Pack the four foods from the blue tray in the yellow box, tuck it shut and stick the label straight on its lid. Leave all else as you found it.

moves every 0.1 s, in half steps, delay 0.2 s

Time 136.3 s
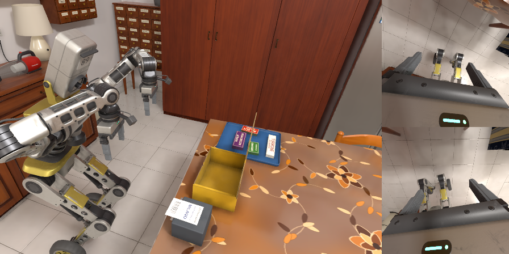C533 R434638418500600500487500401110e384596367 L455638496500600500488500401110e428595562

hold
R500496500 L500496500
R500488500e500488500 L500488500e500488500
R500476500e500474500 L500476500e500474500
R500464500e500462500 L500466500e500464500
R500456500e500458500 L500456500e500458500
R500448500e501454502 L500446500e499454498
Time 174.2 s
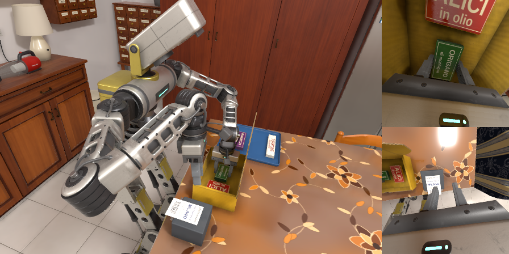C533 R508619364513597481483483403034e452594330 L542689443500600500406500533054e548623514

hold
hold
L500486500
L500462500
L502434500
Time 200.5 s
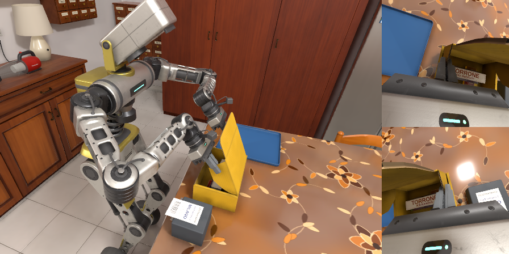C533 R528649403569567474462503407002e457616353 L547649457570567477471498404002e522615540

R474546510484500457500e478556511 L473548508484500457500e476556503
R479546509484500458500e481554517 L477548507486500458500e475556500
R487538507486500466500e488544517 L484540504490500465500e480544494
R493528504491500478500e493530514 L490530502493500477500
R497516503495500489500 L496518499497500488500
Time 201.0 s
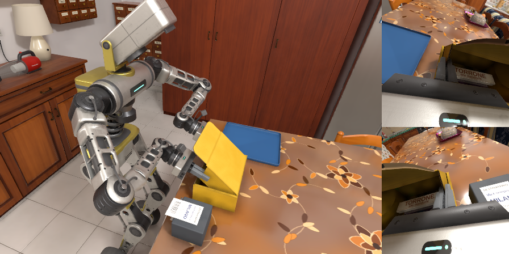C533 R521661405589530467464505407002e451630356 L540660459591530470470496405002e516629541

L498508499
hold
hold
R502502501499498502512 L500504498502502501512
hold
hold
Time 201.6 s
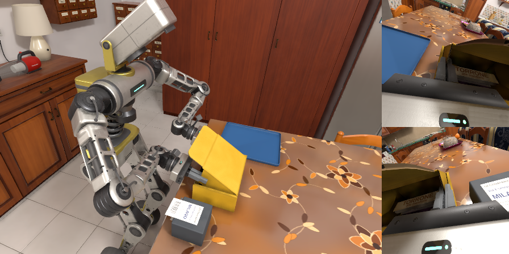C533 R520663405591524466464505407002e451632357 L540662460592524470470495405002e515631541

hold
R488500503 L489500505
R465498510 L466498514
R453498492497496505500 L470500538497502513500
R463500447493486514500e441448442 L501502566490508537500e483438604
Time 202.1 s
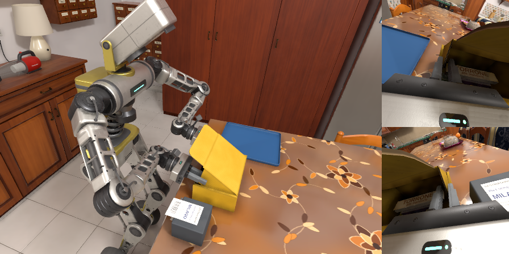C533 R519663406591524467465505407015e450633357 L537663460592525469469496405015e515632541

R480502414488476521504e414406419 L531502579484514557500e465392643
R491500406486470528500e397392427 L542498576482514566500e443376643
R497496427484470530511 L537486555481514562506e439396602
R505492460488474527500 L527476520483512551500e464422556
R510490483489474525500 L521474501486510544500
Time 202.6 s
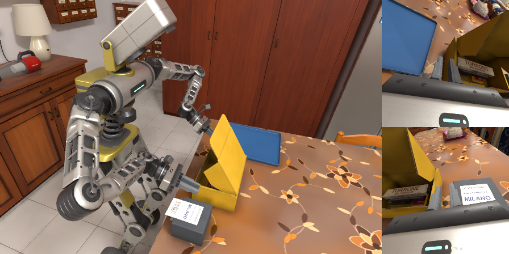C533 R512662389590538480483491402029e428612341 L541663478571556457468472410014e504608572

R512488489489476523512 L519474495490510543505
R508488492488476521500 L517472494489510542500
R508490492488478521500 L515472493489508540500
R508490492489478523512 L515474493489508540503
R510490490487476525500 L512470491487508542500e514496489
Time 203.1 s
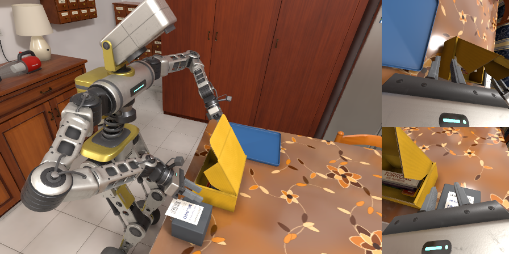C533 R514660385583556496509479403042e422601339 L547655478540572443476449418025e502597575

R510488490486472528500 L509466488482508547500e515512486
R510486490486470528512 L505466487479508552500e519516483
R510484490485466532500 L498462484476504557500e522516479
R510480490482462537512 L491458479471500562500
R507474496480460539500 L484458477468498565500
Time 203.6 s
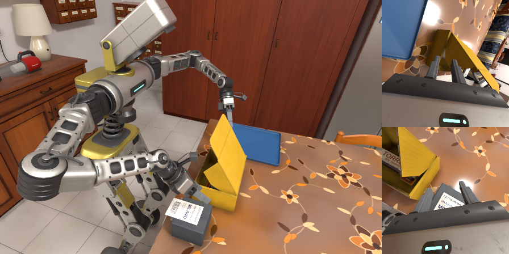C533 R517656382566575507539473412066e426590339 L550646475504572430497431428028e506599571

R502472508481460541513 L482460477466496565500
R499466521481458541500 L482458477466494565500
R495462532480458539512 L482458477466492565500
R494460536480458539500 L483458479468492567500e500548490
R494460534482460539508 L485458481468494565500e493562489
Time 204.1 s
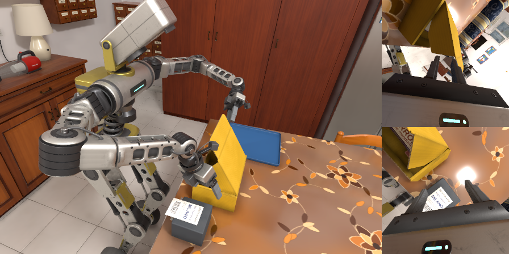C533 R518648384531595510576481438102e442577345 L546635469472539412544425452028e510605566

R494466528485466532500 L490466484471494554500e490556492
R497474521487474524500 L493474487478496540500e488550493
R496486511493486514500 L494484493489498523500e491532496
hold
hold
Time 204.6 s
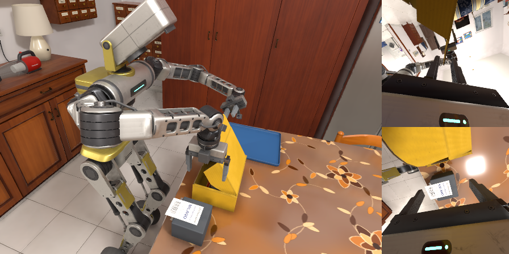C533 R517639391501600501594499467110e456570354 L543626465467501406579446471028e508619564

L500500500500500500500
hold
hold
R502500500
hold
R502500500
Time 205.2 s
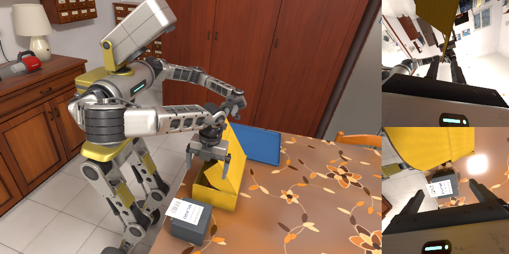C533 R517639391500600500594500467110e456570354 L543625465467500406580447472028e507619564

hold
hold
L490502476500502500500e502516489
L481504453500502500497e505532476
L480504449e504534474
L484500458500500500475e503526479
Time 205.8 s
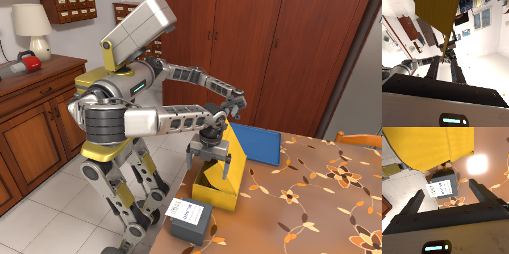C533 R517639391500600500594500467110e456570354 L542625462466500406580447471026e508622562

R500500500 L491500478e501516487
L496500493
hold
L498502499500500498500
L492506500495500487500e492514500
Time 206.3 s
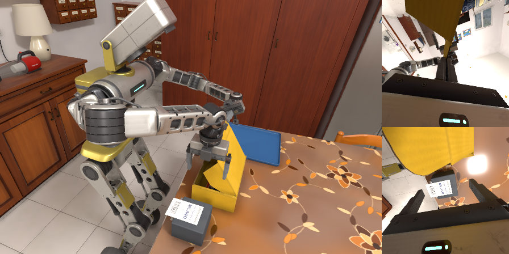C533 R517639391500600500594500467110e456570354 L539626455466500406580447471002e508626559

L484512504489502472500e484528500
L477520505484502457500e473544498
L473526508479502443500e464556494
L473530508477500437500e464550496
L477532507477500437500
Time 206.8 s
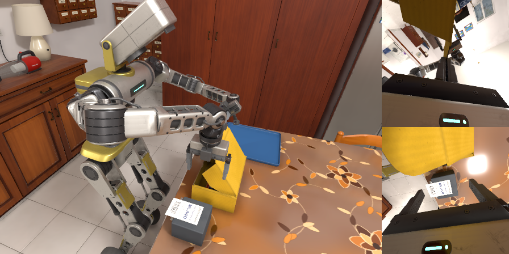C533 R517639391500600500594500467110e456570354 L535630456466500406560423478002e503634559

L481534506477500436500
L483534506477500436500
L485536506477500436500
R501504504 L489536505477500436500
R510516524500500502500 L492536502477500436500
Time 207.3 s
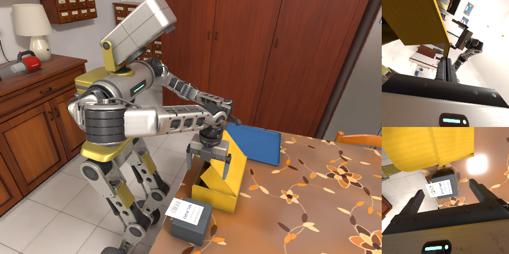C533 R517639391500600500594500467110e456570354 L529639458466500406508400497002e495643558

R520530551501500504500e546502532 L496536501477500436500e483522488
R529540573501502506500e565506549 L500536500477500437500
R535542588501502506500e571514559 L502536500477500437500
R539536598e571520568 L503534497477498437500
R540526602500500502500e567518575 L505532497478498439500
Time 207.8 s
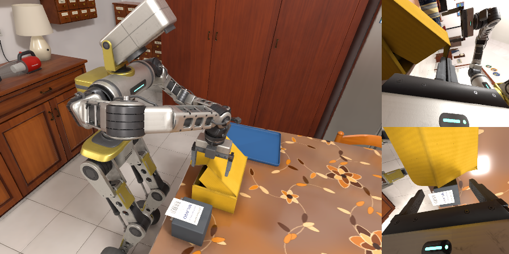C533 R523647406496600501594504466110e469572364 L528648459465500406452414518002e490650554

R538518604e559516579 L507524496482498449500
R536514604e552516582 L507518496487498462500
R536512604e546520586 L504510499493498479500
R535514599502500500495e538522584 L502504500
R522528567 L502502500
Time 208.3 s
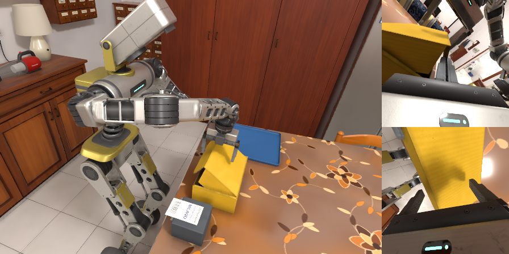C533 R533652434495600501594505466110e485577386 L529654458466500406423443528002e488654550

R509536531
R504524507
hold
R501504498500500498500
hold
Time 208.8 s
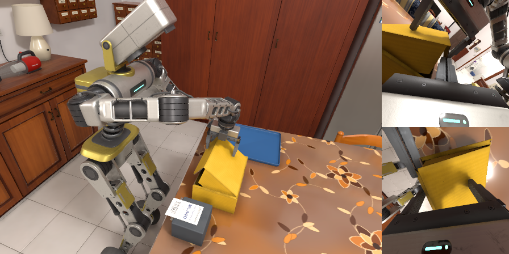C533 R536657444495600502594506466106e489582395 L529654458466500406422444528002e488654550

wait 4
L503498497
hold
hold
hold
L501498498498500499510
hold
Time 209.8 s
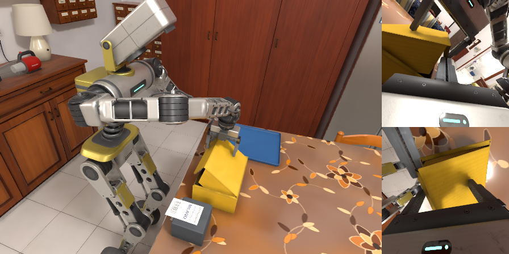C533 R536657444495600502594505466106e489582395 L530654458466501406422444528002e488653549

L500500500500500500500
hold
L503502514
L512502534
L532504548504500493503
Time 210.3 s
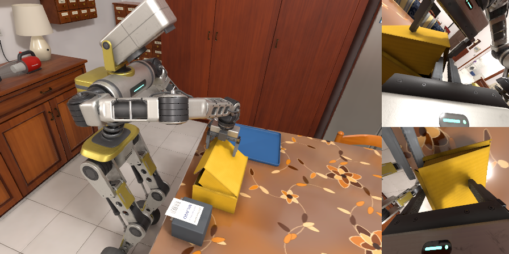C533 R536657444495600502594505466106e489582395 L530654459466500406422444529012e488653550

L554508547512504481500
L575514530523508466493
L589522504532510452500
L596526488536512444492
R501502498 L601526483538512444500
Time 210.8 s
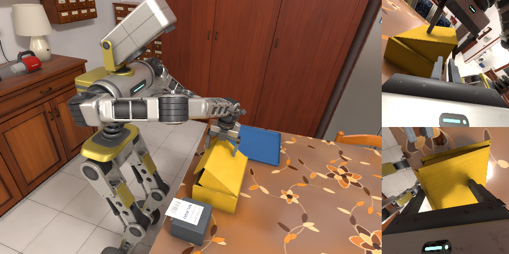C533 R536657444495600502594505466106e489582395 L546657467464523410412460525006e500646548

L601524483538512444495
L600524481538512442500
L582526465533510449500
L552532439525508459500
L522536417519506469500
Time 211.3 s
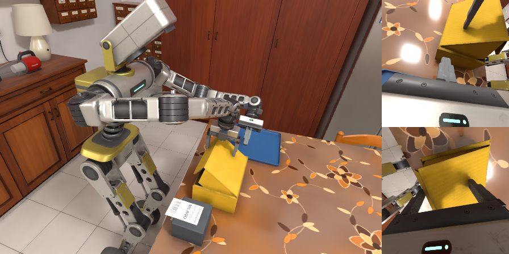C533 R536657444495600502594505466106e489582395 L571663462477566429404499530000e518631531

L503538407515504476500
L492536420510502483500
L483536446e497510476
R503504497499500496489 L481532470
R507508496495500489500 L486526483
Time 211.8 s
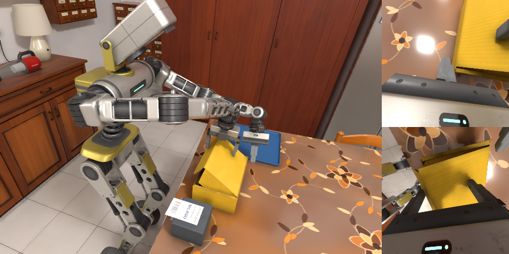C533 R536657444495600502594505466106e489582395 L572673442489578439407513534000e520631517

R505514497494498483489 L491516490
R507516494494498481500
R503518495494500481495
R505518495492500481500 L498500500500500500500
R501518496494500485500e499486506
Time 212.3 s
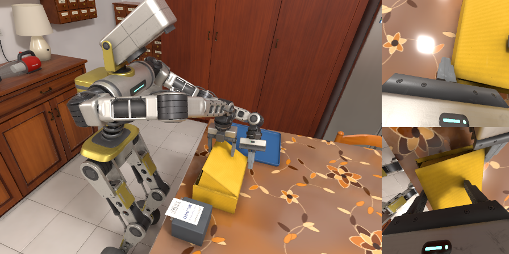C533 R537660443510599497593490466083e488579394 L570677439489578438407514534000e519632517

R498516499496500491500
R496514499497500495503
R494514499
R494514499500500502500
R494512499502498508500
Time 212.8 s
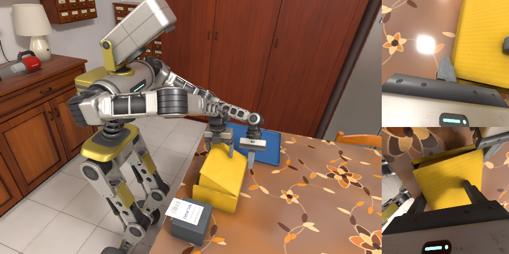C533 R536664444518598493592480466088e488577396 L570677439489578438407514534000e519632517

R494512499502498510500
L500502500
hold
R498506499501500504500
hold
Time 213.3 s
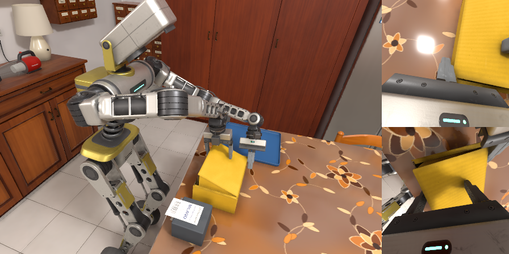C533 R536665444516599494593483466088e488578395 L570677439489578438407514534000e519632517

hold
hold
L500504500
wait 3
R490508502504500509507
R482510504506500515509 L500498502
R482514504506500517500 L509478514
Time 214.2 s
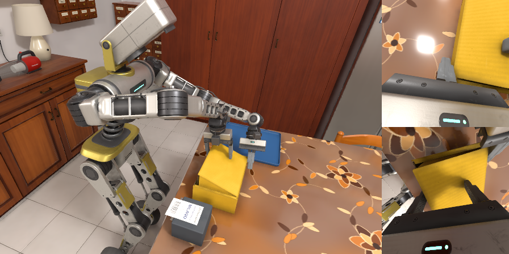C533 R535665444514599495593485466095e488579395 L570677439489578438407514534000e519632517

R484516504506500515500 L520454532501500498500
R486518503503500512500 L523434556506498492500
R490518500 L517426572514496489500
R492520500501500506500 L498426579519496483500
R494518499 L472434574520496481500
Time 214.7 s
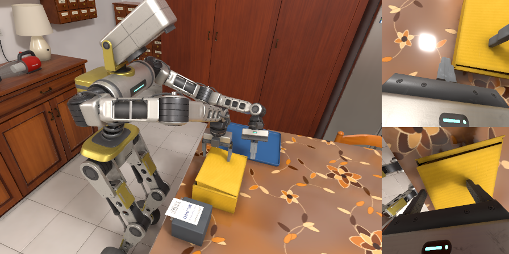C533 R533668445505600498594494466098e489583395 L574664450494582443407516533000e521628526

R496516499501500506500 L439448557519496483500
R496512501501500506500 L417460540517496486500
L418472527514496489500
R496510499 L435482519510498491500
L463492511507498496500
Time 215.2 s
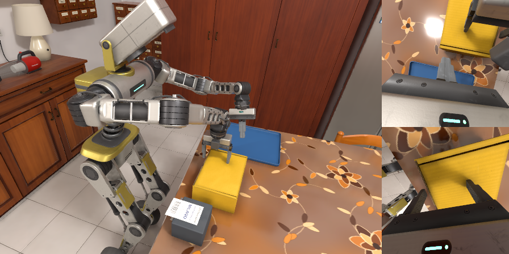C533 R532670445504600499594496466097e489585395 L558650465510590457409526533000e516625546

L488498501
hold
hold
hold
hold
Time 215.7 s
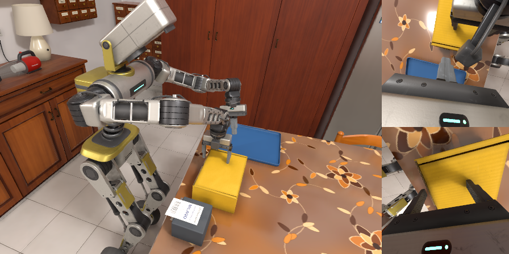C533 R532670445504600499594496466097e489585395 L553649466512591460409526533000e516625548

L502500500
hold
L502500500
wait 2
R496484499
R497460495500500502488e494474493
R502444473494502483500e481438480
R504448448486504464484
R505462431479506452500
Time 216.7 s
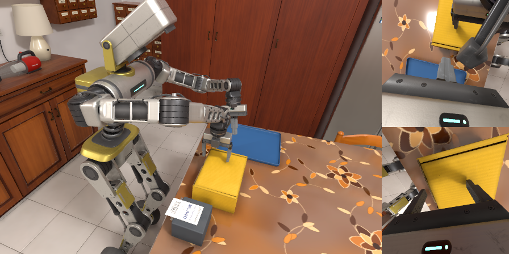C533 R532665444505600498594495465085e488578393 L554649466511591460409526533000e516625548

R503478425475506446484
R503484423477504444500e476466477
R503484423477504444488e487506460 L500500500
R498484420477504444500e491536443
R491482418478502441494e489558433
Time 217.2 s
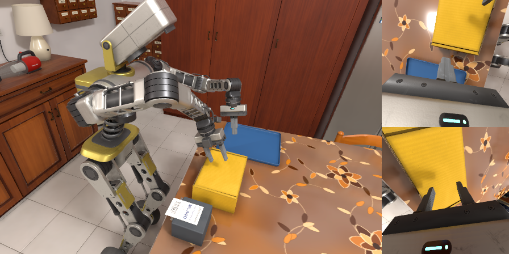C533 R533657425549584478578446468042e481566385 L554649466511591460409526533000e516625548

R482484414478498439500e479576419
R473486412476494440496e470588417
R459490413477492444500e456590416
R444496418480490447500e437592414
R427506435484486457500e422590421 Le500502500
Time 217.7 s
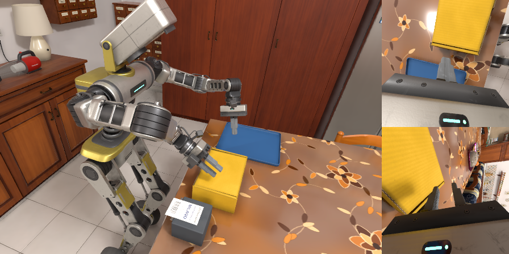C533 R528652402585541466538409484031e473586364 L554649466512591460409526533000e516625547

R412512455488484466497e405584426
R402518473491484478500e379586431
R398524487494484485500e366576443
R398524493495482487500e363556458
R402528492495482487500e370536471
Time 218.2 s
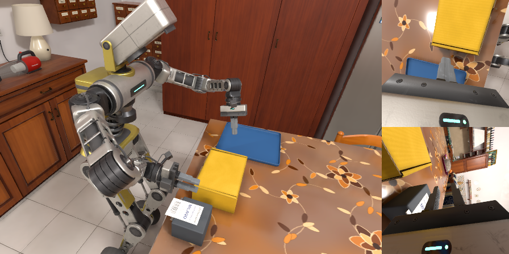C533 R505655389596509475508400497028e445608345 L554649466511591460409526533000e516625547

R417546478498482490500e390520484
R439562465499484494500e417512495
R463562463499488496500e442512499
R481548470500492498500e464512502
R492528481
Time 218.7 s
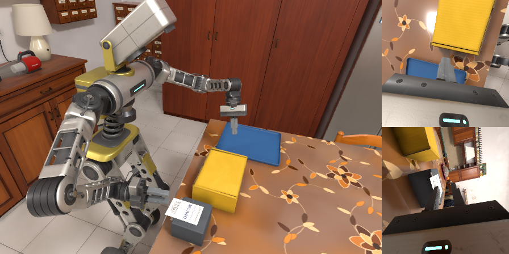C533 R483667383599500490500400500028e418615341 L554649466512591460409526533000e516625547

hold
hold
hold
hold
hold
hold
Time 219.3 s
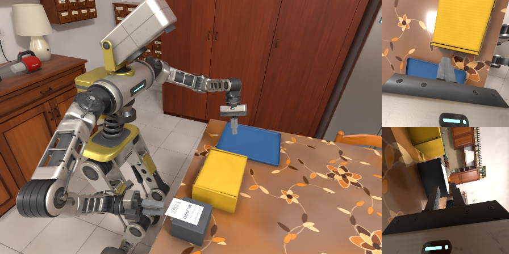C533 R482672380600500492500400500028e416615341 L554649466512591460409526533000e516625547

R500498502
hold
R500500500
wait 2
R508500500
R516500498e496500499
R524500498e492502500
R528500498e494504501
